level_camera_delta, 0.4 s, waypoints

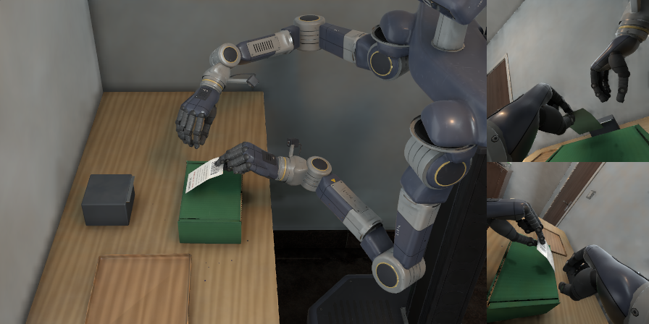R -112 893 1221, -16 93 -34, -40 -38 -83, 22, tips 15 28 125, 21 65 126, 4 65 125, -12 66 122, -28 68 110. L -54 894 1127, -93 37 1, 37 92 16, 0, tips 16 -39 123, 18 -50 125, 6 -45 63, -10 -43 56, -22 -42 51. Base. Camera 1830, 0 62 79, 100 0 0

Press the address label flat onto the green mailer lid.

R494517455500500500499t500501500i500501500m500500500r500500500l500500500 L505518500500499500500t502491497i501509496m500500501r499501500l501500500 B500500500
